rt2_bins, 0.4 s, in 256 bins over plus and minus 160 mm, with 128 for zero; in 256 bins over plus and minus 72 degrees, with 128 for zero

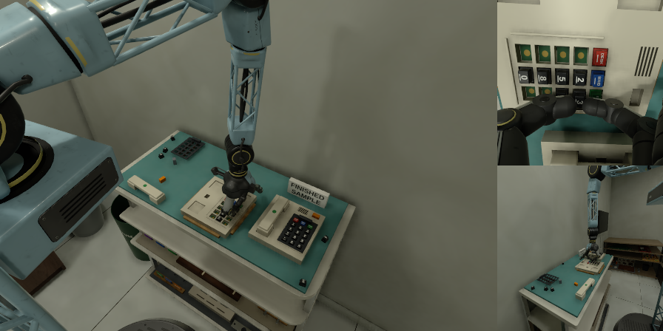R 541 -181 53, 0 2 -100, 98 -18 0, 6, tips 0 -16 158, 30 115 165, 0 13 160, -30 116 164. Base. Camera -98 -452 896, 69 25 -68, 37 -93 3

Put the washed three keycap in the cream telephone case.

0 128 128 126 128 128 128 249 128 128 128 128 128 128 128 128 128 128 128 128 128 128 128
